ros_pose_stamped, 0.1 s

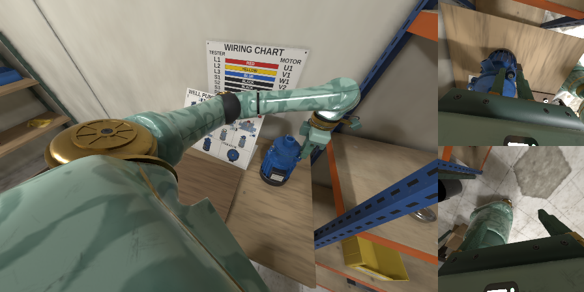R 258 -288 -13, 0 -1 -100, -12 -99 1, 110. L 548 175 213, 0 0 -100, -85 -53 1, 24. Base. Head 55 46. Camera 104 66 599, 40 57 -72, 82 -57 0
right_pose: {position: {x: 0.2578, y: -0.2880, z: -0.0130}, orientation: {x: 0.998, y: -0.059, z: -0.001, w: 0.004}}
right_gripper: {position: 0.1100}
left_pose: {position: {x: 0.5480, y: 0.1753, z: 0.2126}, orientation: {x: 0.875, y: -0.485, z: -0.001, w: 0.003}}
left_gripper: {position: 0.0241}
base: {forward: 0.0000, left: 0.0000, turn_left: 0.000}
head: {pan: 0.961, tilt: 0.803}

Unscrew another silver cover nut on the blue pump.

right_pose: {position: {x: 0.2578, y: -0.2880, z: -0.0129}, orientation: {x: 0.998, y: -0.059, z: -0.001, w: 0.004}}
left_pose: {position: {x: 0.5464, y: 0.1747, z: 0.2134}, orientation: {x: 0.742, y: -0.670, z: -0.001, w: 0.002}}
base: {forward: 0.0000, left: 0.0001, turn_left: 0.000}
